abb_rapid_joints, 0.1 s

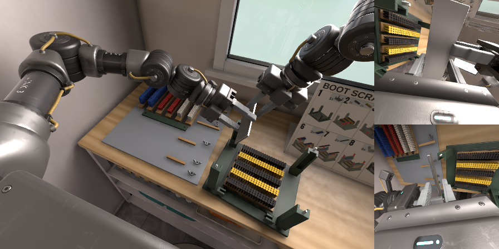R joints 117 15 -114 97 -44 26 2, 539 -11 272, 0 42 -91, -1 -91 -42, 28. L joints 88 38 -98 111 -19 14 -12, 499 7 248, -1 -91 -42, 0 -42 91, 55. Torso joints 738. Base. Camera 123 30 631, 61 25 -76, 38 -93 0
T_ROB_R: MoveAbsJ [117.0,15.4,-113.6,96.6,-44.0,25.7,1.8], vmax, fine, tool0;
T_ROB_R: g_MoveTo 28.0;
T_ROB_L: MoveAbsJ [88.1,38.5,-98.4,110.9,-18.9,14.5,-12.3], vmax, fine, tool0;
T_ROB_L: g_MoveTo 54.6;
Set_torso [737.9];
Set_base [0.0,0.0,0.0];

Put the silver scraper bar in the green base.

T_ROB_R: MoveAbsJ [116.3,15.0,-113.8,96.7,-43.6,24.8,2.0], vmax, fine, tool0;
T_ROB_L: MoveAbsJ [88.1,38.6,-98.4,111.0,-18.8,14.4,-12.4], vmax, fine, tool0;
T_ROB_L: g_MoveTo 44.6;
